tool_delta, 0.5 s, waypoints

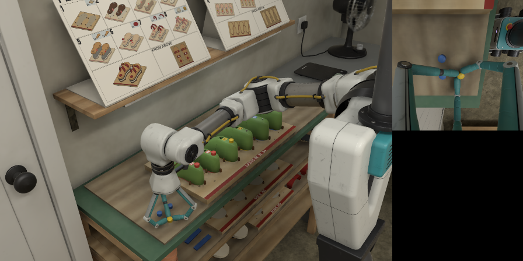R -114 798 778, 0 100 0, 31 0 -95, 9, tips 0 -4 165, 13 6 167, -13 6 167. Base. Camera 785, -3 53 85, 100 5 0

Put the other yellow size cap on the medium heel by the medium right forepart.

R500501478500500500491t500501500i494498497m506499497 B500500500
